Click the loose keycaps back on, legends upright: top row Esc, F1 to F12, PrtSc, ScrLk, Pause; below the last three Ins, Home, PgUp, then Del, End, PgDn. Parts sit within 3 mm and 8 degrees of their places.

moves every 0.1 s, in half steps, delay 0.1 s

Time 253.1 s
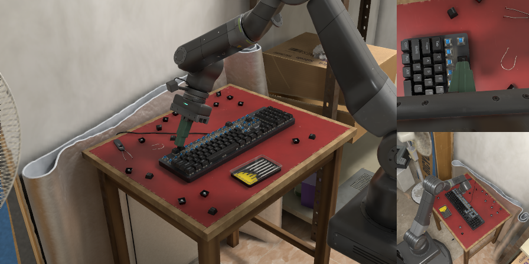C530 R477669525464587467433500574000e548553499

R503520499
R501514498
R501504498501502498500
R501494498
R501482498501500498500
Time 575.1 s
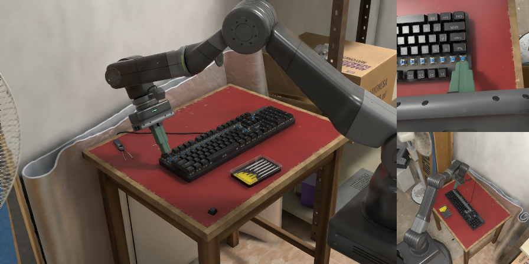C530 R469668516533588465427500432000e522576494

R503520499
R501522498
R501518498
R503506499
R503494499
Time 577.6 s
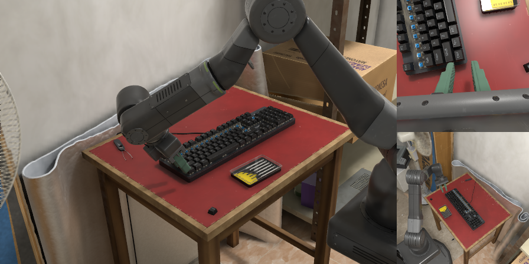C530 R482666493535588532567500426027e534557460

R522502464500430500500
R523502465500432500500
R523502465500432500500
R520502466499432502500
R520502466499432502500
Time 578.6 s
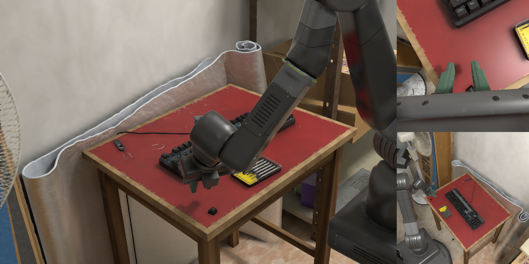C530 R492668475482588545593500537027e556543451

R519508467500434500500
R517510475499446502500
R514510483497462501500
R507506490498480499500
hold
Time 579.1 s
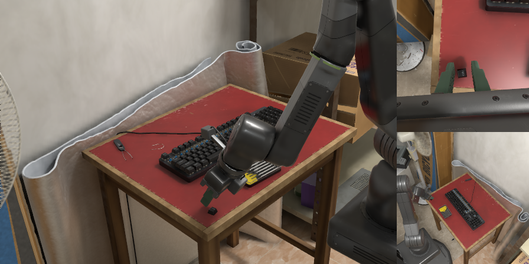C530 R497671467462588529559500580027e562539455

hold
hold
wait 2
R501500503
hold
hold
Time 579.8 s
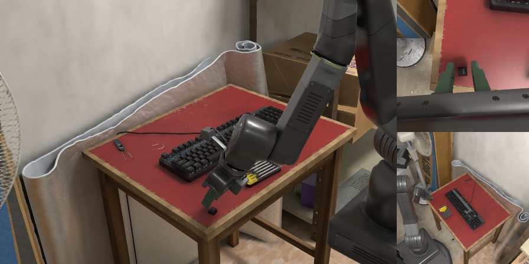C530 R496671467461588528559500581027e561540455

hold
R500508500
R500518500500498500500
R500522500
R501518498
R501510498499498502500
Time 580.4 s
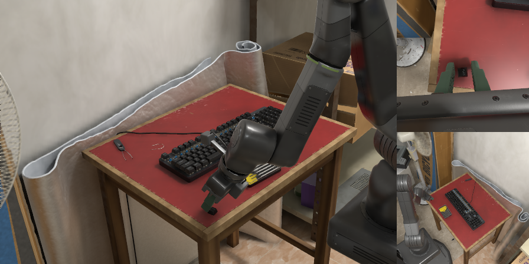C530 R496675467461588528558499581027e557542455

R502502501
hold
hold
R502498501500500500486
hold
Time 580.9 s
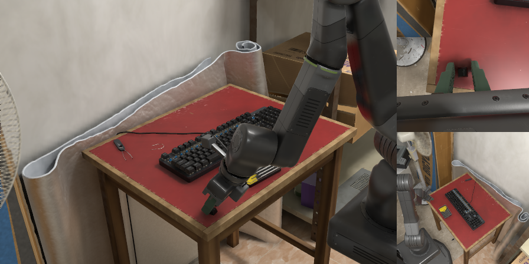C530 R496676466461588528557500582027e556542456

hold
hold
hold
R500492500
R502486501500502500500
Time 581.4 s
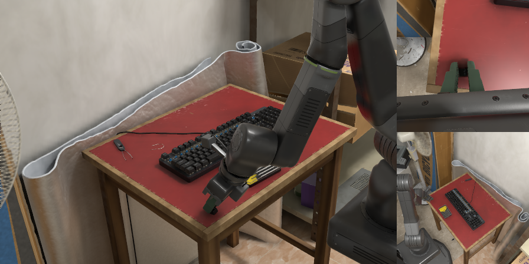C530 R496675466461588528558500582015e557542456

R505480511500514500500
R509478523500530500500
R513478535500548500500
R516480544500562500500
R518482548500570500500
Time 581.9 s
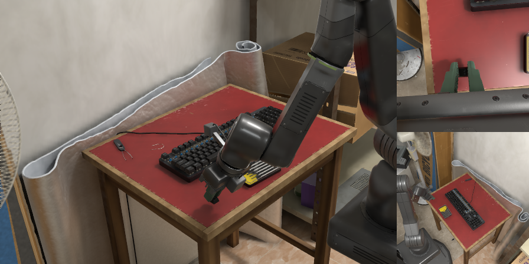C530 R498670473472588538581501559015e561540453

R520484549501572498500
R519486551501572498500
R519488551501570498500
R519488551503570499500
R519488551502570501500
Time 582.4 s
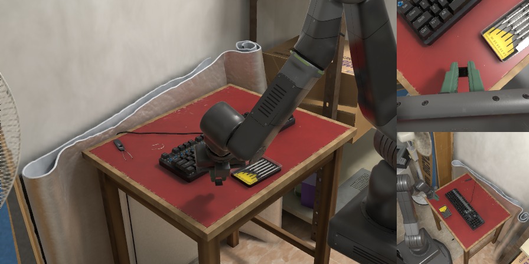C530 R503667485498588548600500504015e558541454

R519490551500570500500
R519490551500570500500
R517492550501570498500
R517492550501570498500
R519492551500570500500
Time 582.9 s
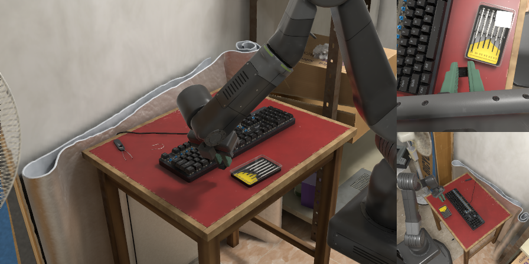C530 R508664500530588537577500437015e550545464

R519492551500570500500
R519492551500570500500
R517494550500568500500
R518492548500568500500
R518494548501570498500
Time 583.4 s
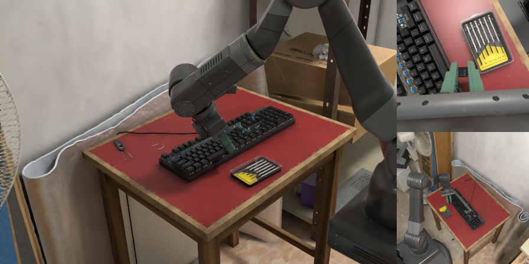C530 R512662513546588511523500403015e546548477

R519494551501570498500
R519496551500568500500
R520496549500568500500
R518494548500570500500
R518496548500570500500
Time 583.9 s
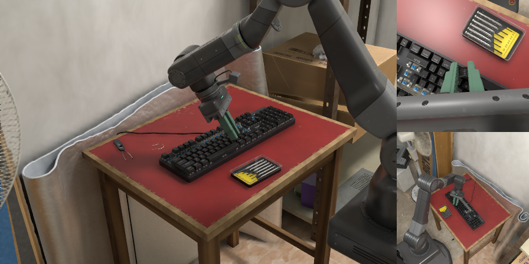C530 R517662525545588484465500406015e547551490

R520496549500568500500
R520498549500568500500
R518498548500570500500
R517498550500570500500
R518498548500570500500
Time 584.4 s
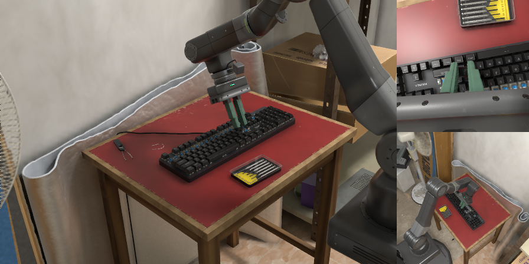C530 R522661540523588458412500452015e554553507

R518498548500570500500
R518500548500568500500
R518500548502568501500
R518502548502570501500
R518502548500570500500
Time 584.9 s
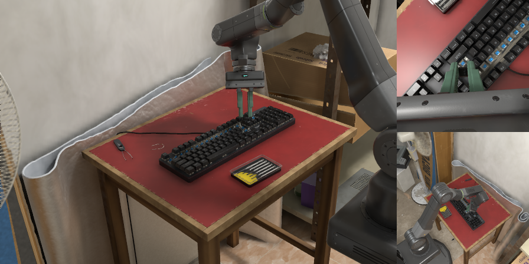C530 R526662553493588453401500515015e564552516

R517504550500570500500
R517508550500570500500
R518512545502566501500
R514516533502550501500
R509514523500534500500
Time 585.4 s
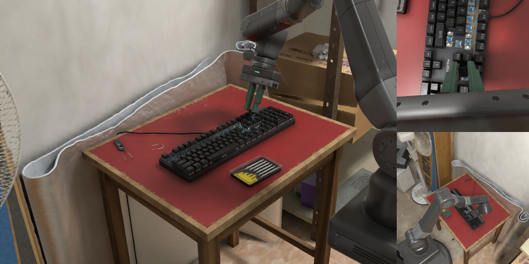C530 R530664565469588464425500566015e572551519

R505510511500518500500
hold
hold
hold
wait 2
R498498496
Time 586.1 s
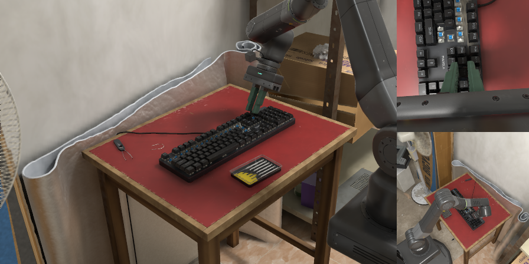C530 R531666567464588468432500574015e574551520

hold
hold
hold
R502504497
R501510496
R501512496
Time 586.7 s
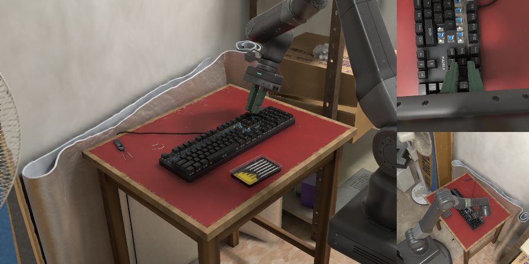C530 R531667567464588468432500574015e574551521

R501510496
hold
R501502498
hold
hold
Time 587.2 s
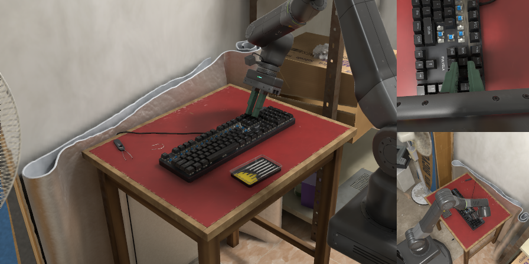C530 R531669566464588468432500574015e573552521

hold
R501498498500502500503
hold
R501498498500500500500
R501496498
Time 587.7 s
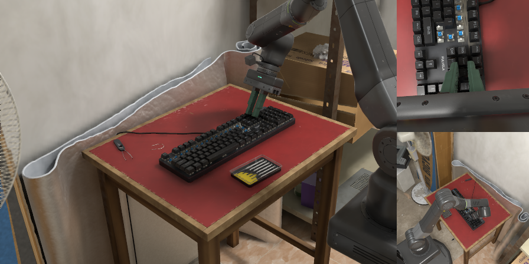C530 R531668566464588468433500574015e573552521

R501494498
R501492498
R500492500
R500494500
hold
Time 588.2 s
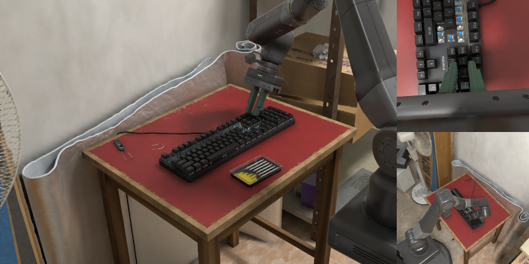C530 R531667566464588468433500574018e574551521

hold
R499498497500500500482
hold
R501498498
hold
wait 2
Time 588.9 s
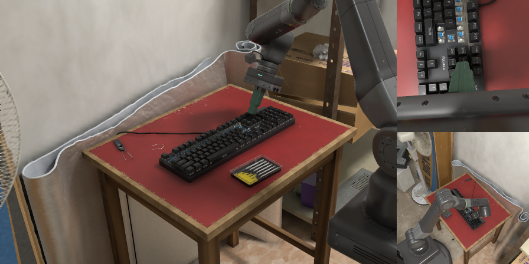C530 R531667566464588467433500574000e574551521

R501502498
R501506498
R501512498
R501518498
R501520498
R501520498
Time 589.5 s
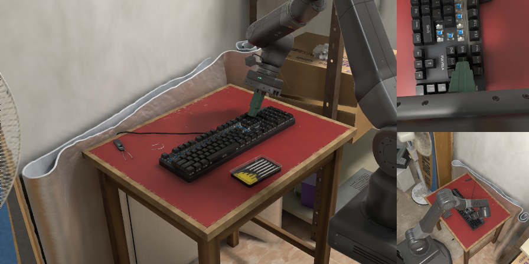C530 R531669566464587467433500574000e573552522

R501516498
R501504498
R501494498
R501482498
R501478498
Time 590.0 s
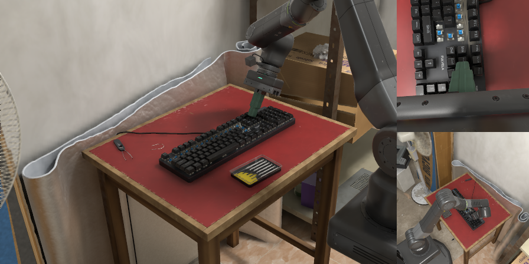C530 R531668567464587467433500574000e574552521

hold
hold
hold
R502486497500496500540
R506474492503486499540
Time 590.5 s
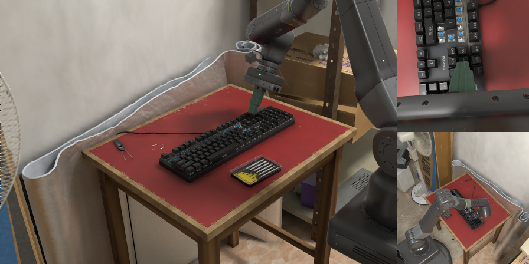C530 R531666566465588467432500573000e574551520

R513462480507468497540
R520456470509452494540
R524456463510442492540
R527458463512436493522
R528458461511434495500
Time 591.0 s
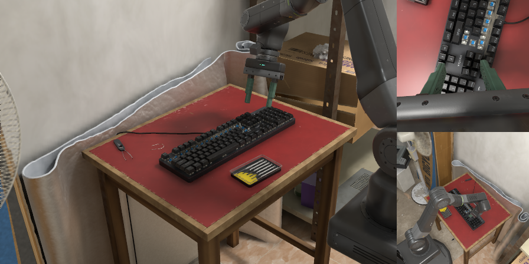C530 R537655559485592463407499537060e575546511

R528458461512434496500
R528458461513436499500
R528456461513436499500
R528456461512436501500
R527458463511436502500
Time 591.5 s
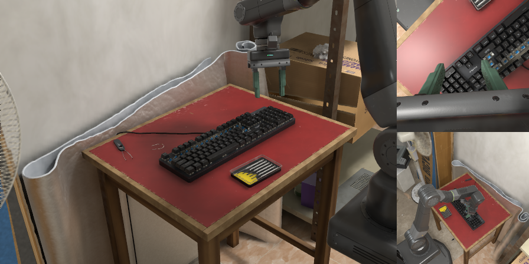C530 R544644549506596471403500478060e578538497

R527458463512436503500
R527460463511438505500
R521466468508450506500
R516476479505464503500
R508488488503482502500
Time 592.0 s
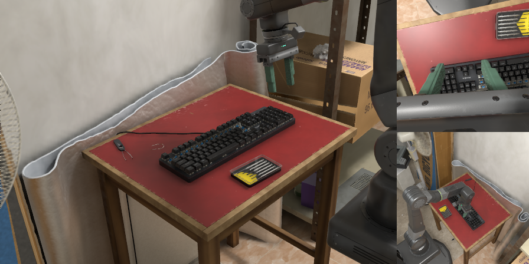C530 R550634541513598485425500434060e588533483

hold
R500500500500500500500
hold
hold
hold
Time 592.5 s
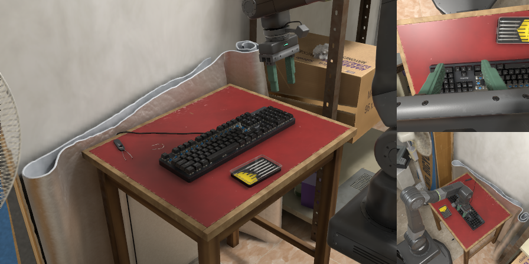C530 R550634541513598486427500432060e588532482

hold
hold
hold
hold
hold
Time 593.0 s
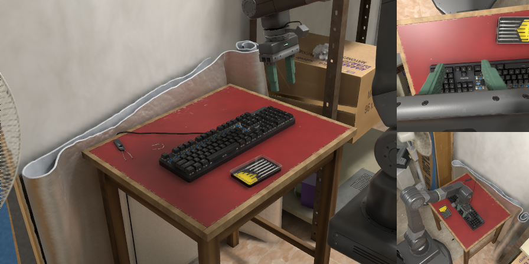C530 R550634541513598486427500432060e588532482

hold
hold
hold
hold
hold
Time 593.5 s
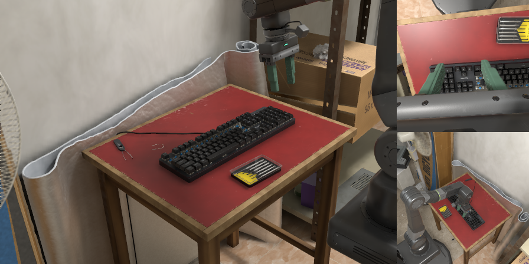C530 R550634541513598486427500432060e588532482

done
